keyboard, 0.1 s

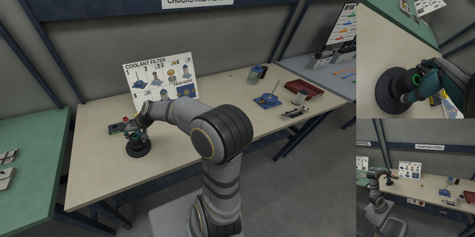R -195 537 400, 2 100 0, -96 2 27, 64, tips 13 1 105, 20 77 105, 6 78 105. Base. Camera 608, 0 71 70, 100 0 0

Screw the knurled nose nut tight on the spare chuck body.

> r1 q11 l1
